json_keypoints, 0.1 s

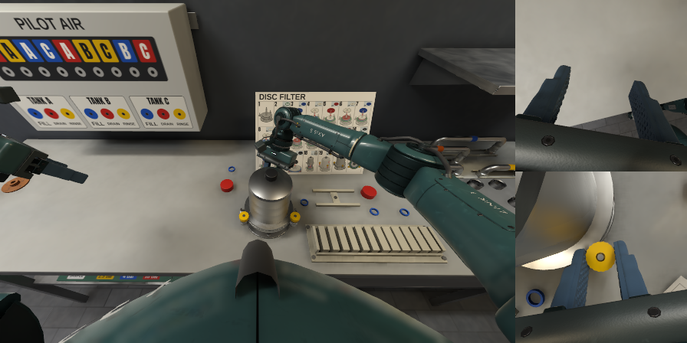R 511 -37 80, -31 23 -92, 59 80 0, 27. L 379 396 266, 38 -18 -91, -42 -91 0, 60. Base. Head 0 47. Camera 109 0 555, 68 0 -73, 0 -100 0
{"right": {"points": [548.1, -64.2, 191.1, 497.3, -55.5, 80.2, 524.9, -18.1, 80.3]}, "left": {"points": [333.2, 417.4, 374.8, 361.7, 360.0, 265.8, 395.5, 432.4, 265.8]}, "base": [0.0, 0.0, 0.000], "head": [-0.001, 0.818]}

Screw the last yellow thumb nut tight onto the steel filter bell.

{"right": {"points": [548.8, -64.7, 191.1, 495.1, -59.6, 80.2, 529.0, -14.3, 80.3]}, "left": {"points": [333.4, 417.3, 374.5, 361.9, 359.8, 265.5, 395.6, 432.3, 265.4]}}
